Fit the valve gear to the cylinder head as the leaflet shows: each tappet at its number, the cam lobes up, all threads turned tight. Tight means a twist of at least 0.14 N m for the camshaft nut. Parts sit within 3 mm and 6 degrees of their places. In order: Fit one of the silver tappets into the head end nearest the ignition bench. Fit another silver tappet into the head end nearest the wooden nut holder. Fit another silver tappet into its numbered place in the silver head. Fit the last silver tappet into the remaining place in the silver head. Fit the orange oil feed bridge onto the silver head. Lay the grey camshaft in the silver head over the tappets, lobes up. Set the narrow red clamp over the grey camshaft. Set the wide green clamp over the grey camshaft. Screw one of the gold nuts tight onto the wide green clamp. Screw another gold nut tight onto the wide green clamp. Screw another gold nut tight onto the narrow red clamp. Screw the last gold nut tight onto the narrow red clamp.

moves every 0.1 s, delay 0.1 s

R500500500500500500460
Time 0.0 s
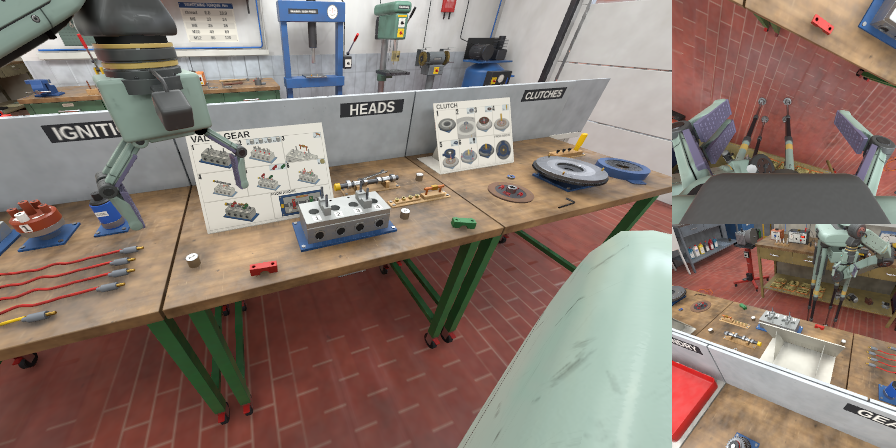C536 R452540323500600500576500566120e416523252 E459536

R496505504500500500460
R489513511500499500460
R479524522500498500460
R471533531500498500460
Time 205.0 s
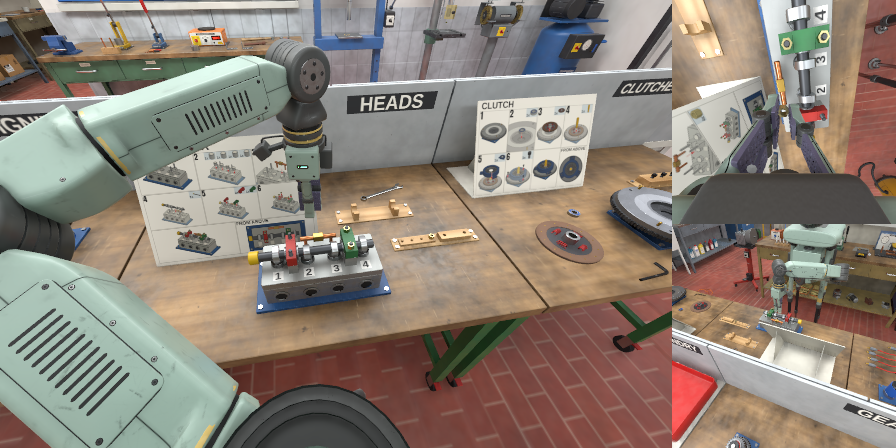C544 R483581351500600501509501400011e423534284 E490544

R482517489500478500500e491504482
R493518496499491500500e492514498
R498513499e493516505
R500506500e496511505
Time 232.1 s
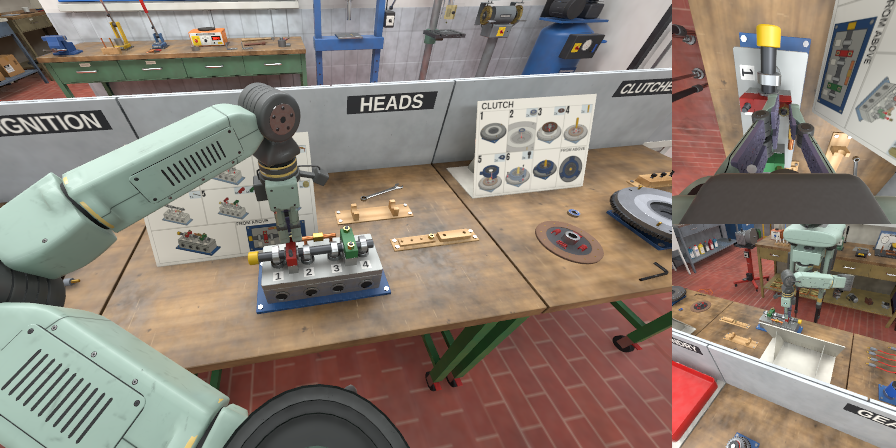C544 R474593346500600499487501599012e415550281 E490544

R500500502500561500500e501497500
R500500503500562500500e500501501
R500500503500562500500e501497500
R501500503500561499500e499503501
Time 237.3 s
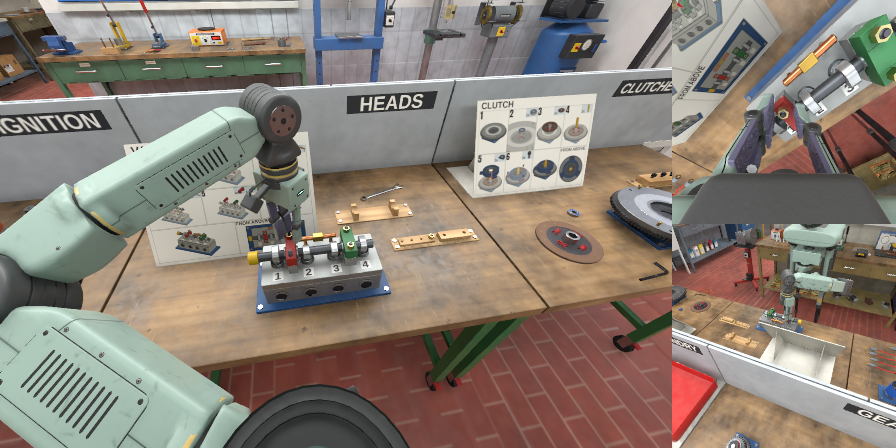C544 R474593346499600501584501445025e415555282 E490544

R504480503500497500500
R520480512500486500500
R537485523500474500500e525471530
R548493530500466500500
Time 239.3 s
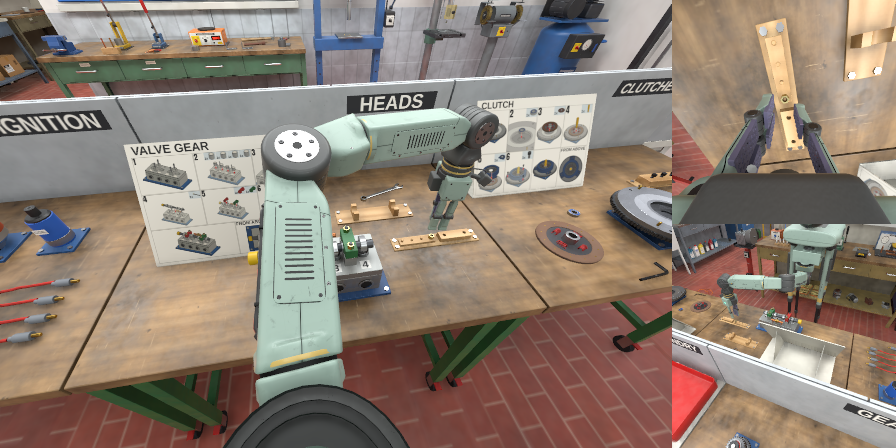C544 R565612374499600500500500600025e484548334 E490544

R500509500
R500503500
hold
hold
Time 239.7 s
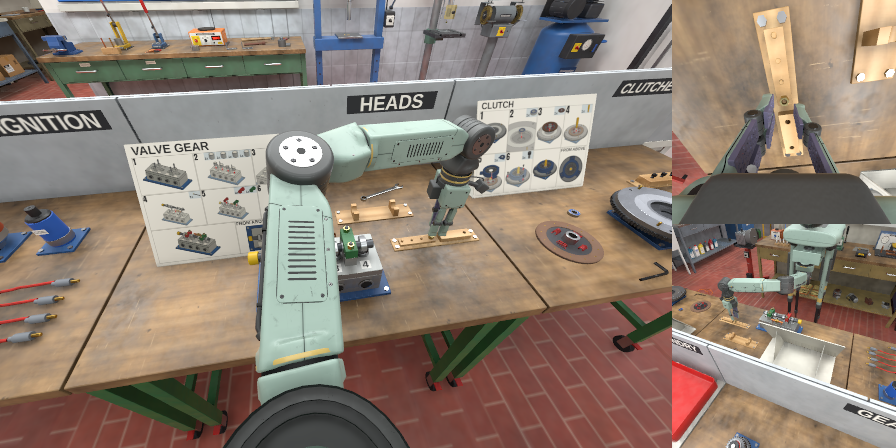C544 R565616374500600499499501600025e484549334 E490544

hold
R499506501
R498512502
R498516501
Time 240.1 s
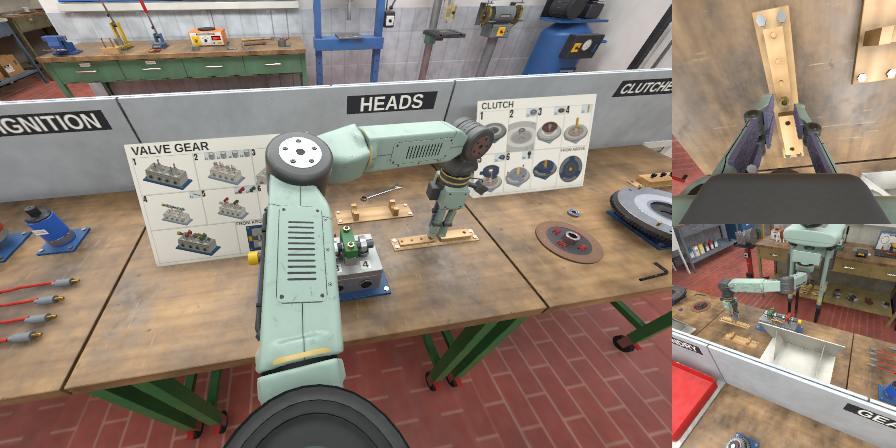C544 R565618375500600499499501600025e484550334 E490544

R500514500
R500511500
R500506500
R500503500
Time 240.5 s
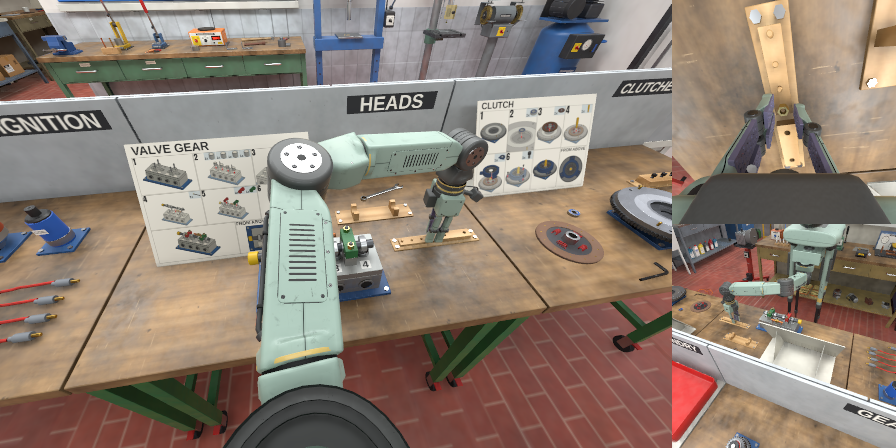C544 R564623375500600499499501600025e484552335 E490544

hold
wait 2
R500500500500500500475
hold
hold
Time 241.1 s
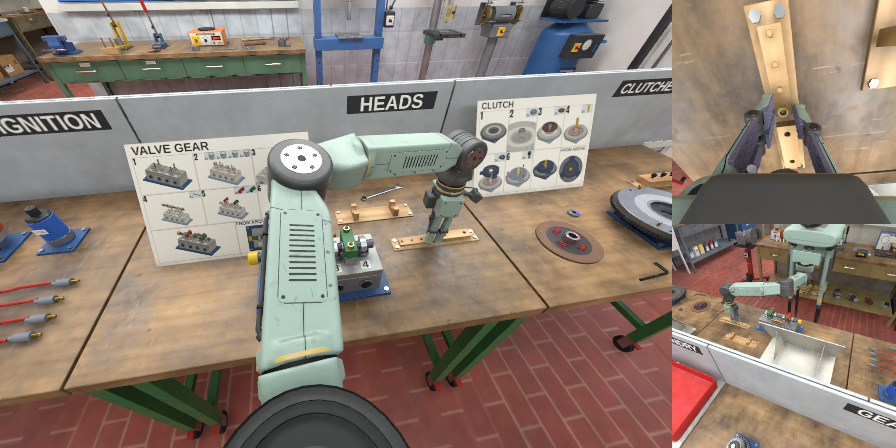C544 R565623375500600499499501600023e484553335 E490544

hold
hold
hold
hold
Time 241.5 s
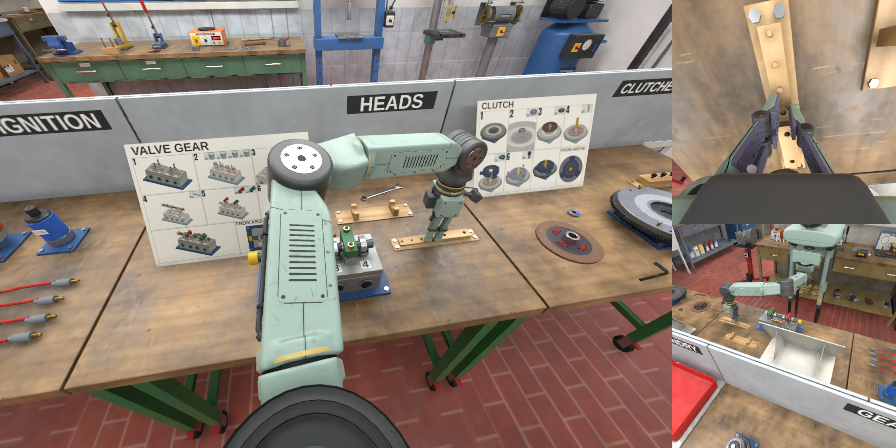C544 R565623375500600499499501600012e484553335 E490544

hold
hold
hold
R500493500
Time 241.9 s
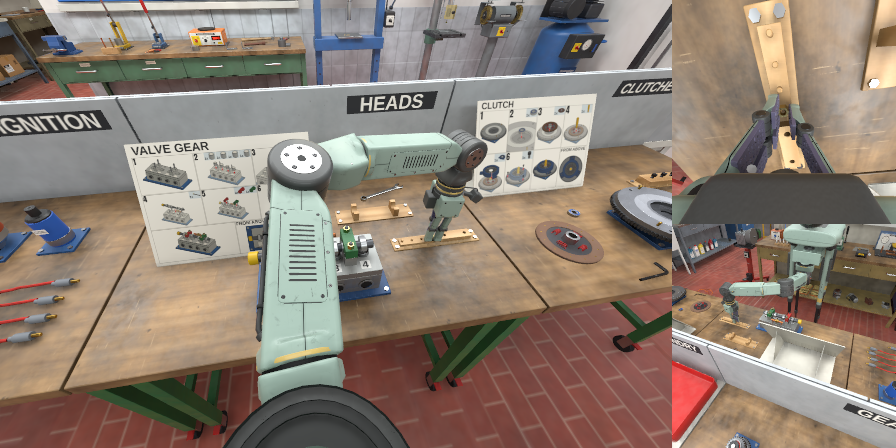C544 R565623375500600499499501600011e484553335 E490544

R500481500
R492469496500490500500
R478462490500473500500
R466461484500458500500e465481487
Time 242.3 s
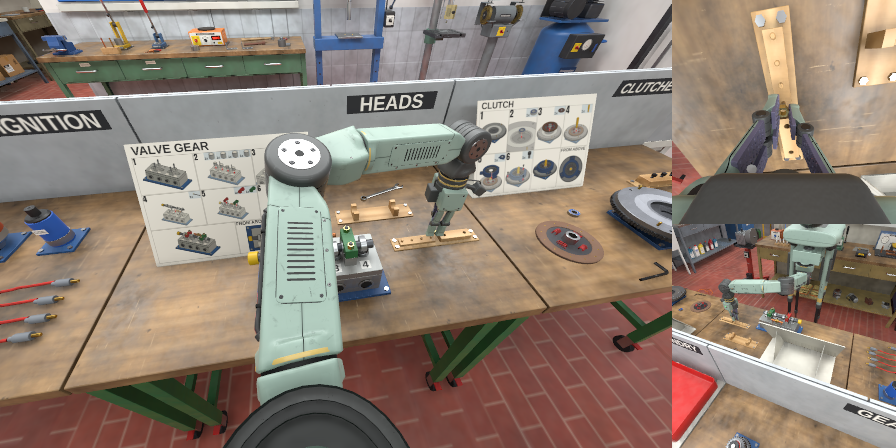C544 R564616374500600499494501600011e483549334 E490544

R460464480499449500500e457493487
R457468479499444500500e456496485
R456470480499444501500e459493481
R456470479499444501500e460496480
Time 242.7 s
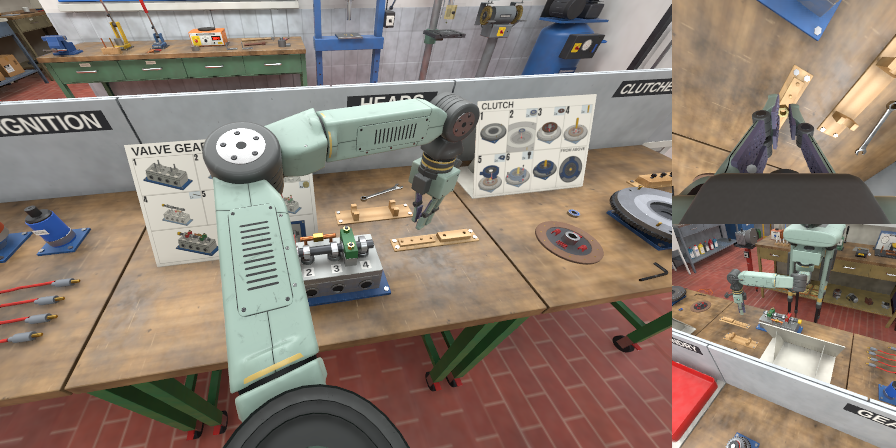C544 R545599365501600501424500565011e461542325 E490544

R456471478499444500500e461492476
R455475479499444500500e462489472
R453480478499444500500e462492469
R451486478499444500500e461492464
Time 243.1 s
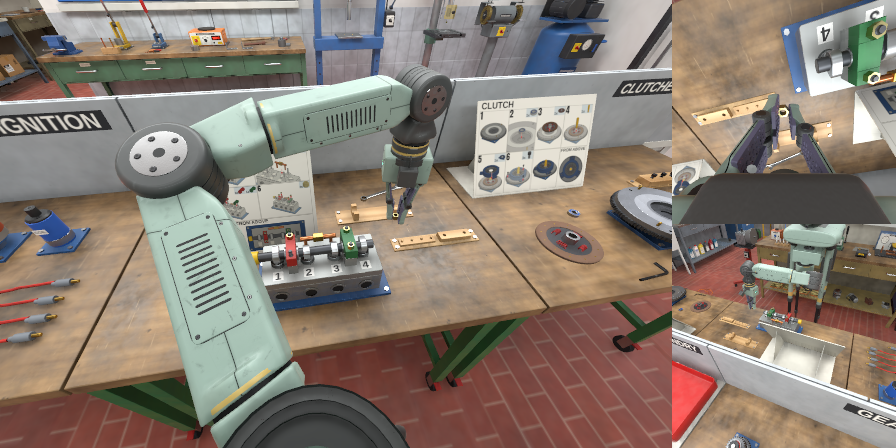C544 R529589358501600501400501500011e448539316 E490544

R448491477499443500500e460500463
R447494477499443500500e461499458
R446497477499443500500e464494451
R447497477498444500500e468499453
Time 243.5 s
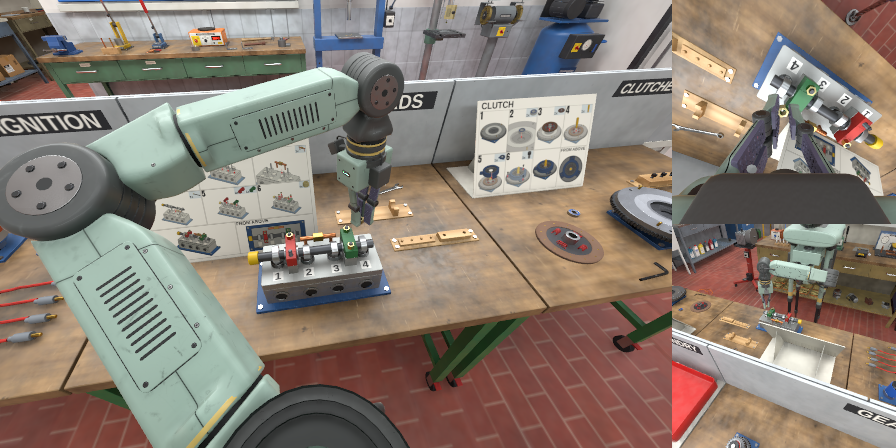C544 R508584348501600502432502427011e432538300 E490544

R446497476499443500500e471500449
R449497478499447500500e478494447
R454497480499452500500e485489448
R467503485499464501500e491492461
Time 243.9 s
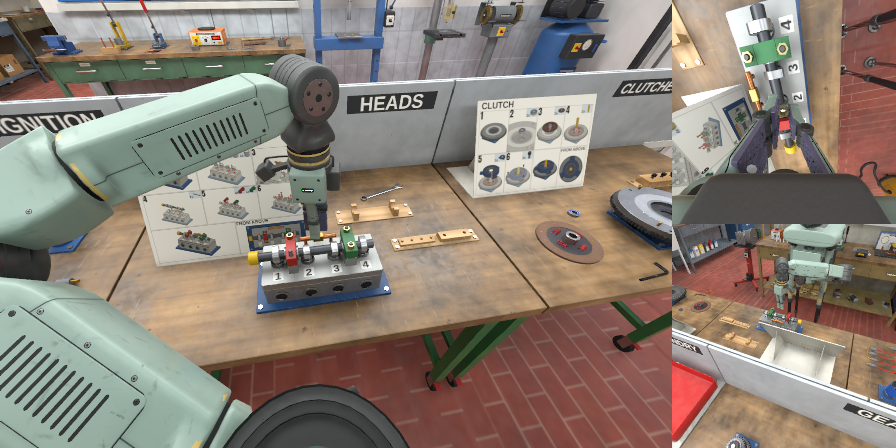C544 R484582337500600501513501401011e418535273 E490544

R480514491500478501500
R492517497500491500500
R498512500
R499505500
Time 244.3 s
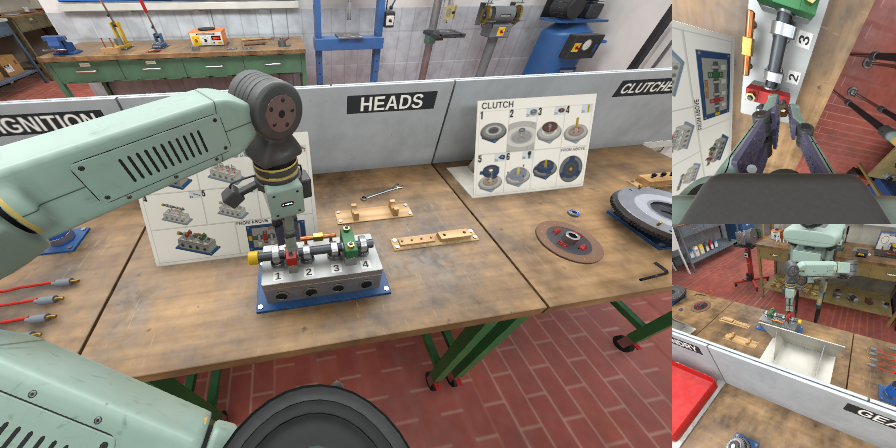C544 R476586334500600501540501408011e416535266 E490544

R500502500
hold
hold
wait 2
R499501501500498500500
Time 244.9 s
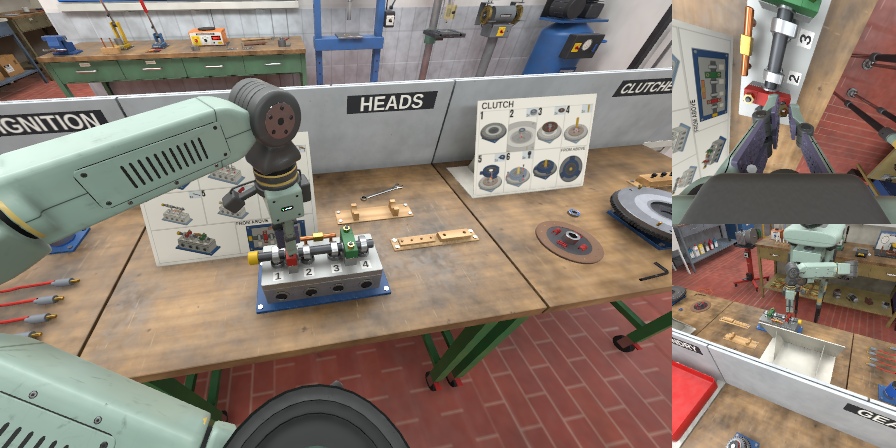C544 R476588334500600501540501409011e416536266 E490544

R499503501500497500500
R499508501500497500500
R500512500
R500510500
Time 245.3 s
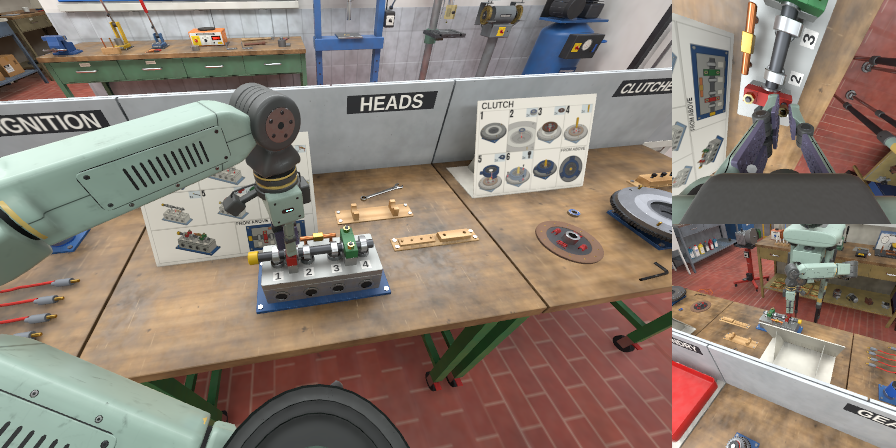C544 R476590334500600501544500410011e416536267 E490544

hold
hold
R500502501500525500500
R500502501500550500500
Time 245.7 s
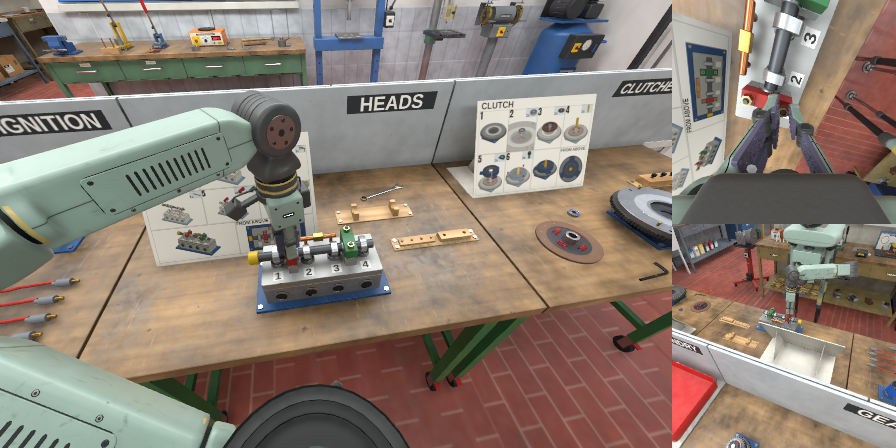C544 R476592334500600501533501405011e415538267 E490544

R500502501500562500500e491533515
R500502501500562500500
R500502501500562500500e497516508
R500502501500563500500e500502501
